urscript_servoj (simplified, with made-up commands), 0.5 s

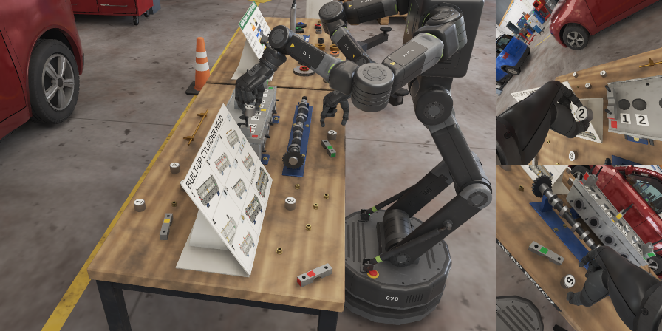R joints 74 6 -117 117 26 -83 110, 294 70 67, -1 1 -100, 95 30 0, 40, tips 15 9 125, 15 85 126, 7 43 74, -10 40 66, -21 39 60. L joints 69 52 -63 96 43 -87 68, 556 338 242, 0 0 -100, -86 -51 0, 17, tips 15 -23 124, 16 -64 125, 7 -45 63, -10 -42 56, -22 -42 51. Torso joints 373. Base. Camera 332 1588 860, 15 -82 -55, -99 -17 -1
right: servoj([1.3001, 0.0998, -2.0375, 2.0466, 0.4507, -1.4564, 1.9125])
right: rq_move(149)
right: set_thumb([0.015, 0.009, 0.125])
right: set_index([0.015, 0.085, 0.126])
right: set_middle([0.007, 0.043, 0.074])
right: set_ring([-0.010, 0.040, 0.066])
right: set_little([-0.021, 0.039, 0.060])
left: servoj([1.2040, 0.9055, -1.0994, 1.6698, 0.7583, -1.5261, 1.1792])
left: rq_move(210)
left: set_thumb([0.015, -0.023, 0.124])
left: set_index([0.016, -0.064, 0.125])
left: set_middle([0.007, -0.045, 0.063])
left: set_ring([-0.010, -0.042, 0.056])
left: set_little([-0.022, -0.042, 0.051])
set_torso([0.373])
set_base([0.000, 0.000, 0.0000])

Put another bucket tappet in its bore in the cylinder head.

right: servoj([1.2978, 0.0973, -2.0389, 2.0434, 0.4489, -1.4562, 1.9131])
right: set_ring([-0.010, 0.040, 0.065])
left: servoj([1.2198, 0.7320, -1.1365, 1.5383, 0.8006, -1.3284, 0.9017])
left: rq_move(251)
left: set_thumb([0.018, -0.042, 0.119])
left: set_index([0.018, -0.048, 0.120])
left: set_ring([-0.011, -0.043, 0.056])
set_torso([0.374])
